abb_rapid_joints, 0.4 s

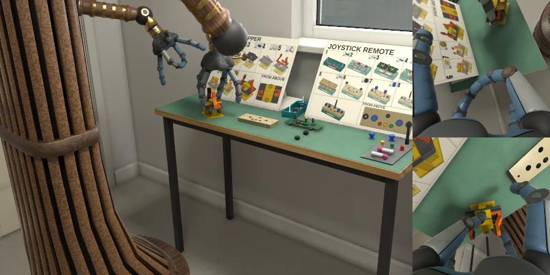R joints 23 38 -79 85 37 -92 -131, 614 20 81, 1 1 -100, -99 -12 -1, 71, tips 0 4 176, 95 0 179, 0 95 179, -94 0 179. L joints 76 59 -108 95 86 -49 39, 656 286 147, 26 -56 -79, -91 -43 0, 0, tips 0 8 162, 131 0 169, 0 -8 162, -131 0 169. Torso joints 490. Base. Camera -637 -1315 629, 61 70 -37, 74 -67 -6
T_ROB_R: MoveAbsJ [22.6,37.8,-79.2,85.0,36.8,-92.0,-131.3], vmax, fine, tool0;
T_ROB_R: g_MoveTo 71.0;
T_ROB_R: Set_thumb [0.0,3.9,176.4];
T_ROB_R: Set_index [94.8,0.5,179.4];
T_ROB_R: Set_middle [-0.1,94.6,178.7];
T_ROB_R: Set_ring [-94.4,-0.4,178.5];
T_ROB_L: MoveAbsJ [75.7,59.1,-108.1,94.6,86.1,-48.8,39.0], vmax, fine, tool0;
T_ROB_L: g_MoveTo 0.0;
T_ROB_L: Set_thumb [0.0,8.2,162.0];
T_ROB_L: Set_index [131.2,-0.1,168.6];
T_ROB_L: Set_middle [-0.2,-8.4,162.2];
T_ROB_L: Set_ring [-130.9,0.0,168.7];
Set_torso [490.4];
Set_base [0.0,0.0,0.0];

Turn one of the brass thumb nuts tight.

T_ROB_R: MoveAbsJ [18.6,30.1,-67.3,84.5,27.5,-95.9,-87.5], vmax, fine, tool0;
T_ROB_R: g_MoveTo 74.7;
T_ROB_R: Set_thumb [0.0,0.0,178.6];
T_ROB_R: Set_middle [-0.1,93.8,179.3];
T_ROB_R: Set_ring [-94.7,-0.4,178.5];
T_ROB_L: MoveAbsJ [75.6,59.1,-108.0,94.6,86.2,-48.9,38.9], vmax, fine, tool0;
T_ROB_L: Set_thumb [0.0,6.6,161.1];
T_ROB_L: Set_index [131.3,-0.1,168.5];
T_ROB_L: Set_middle [-0.2,-5.6,160.5];
T_ROB_L: Set_ring [-130.8,0.0,168.7];
Set_base [-0.1,0.0,0.0];
